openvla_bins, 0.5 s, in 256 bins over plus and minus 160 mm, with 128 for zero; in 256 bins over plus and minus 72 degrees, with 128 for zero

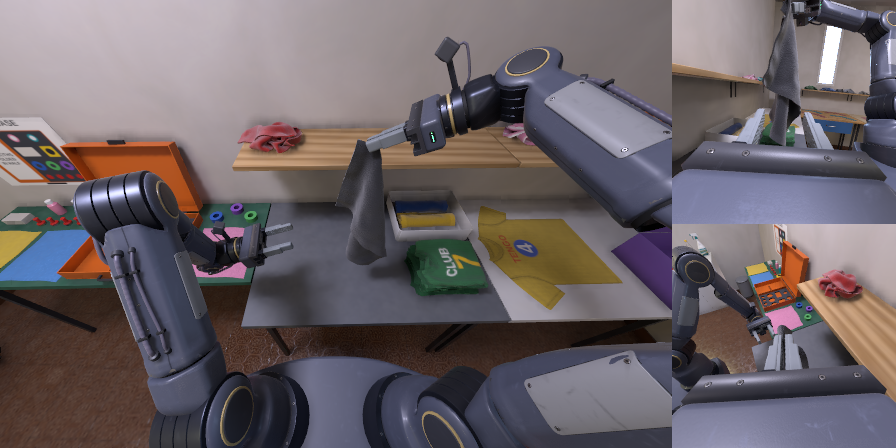R 73 -154 427, -83 14 54, 30 -71 64, 4. L -128 33 595, 96 -25 -8, 14 73 -67, 55. Base. Head 0 48. Camera 774, 0 -67 -74

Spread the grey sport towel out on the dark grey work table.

125 127 134 129 109 111 0 128 120 156 129 141 128 127 128 128 128 128 128
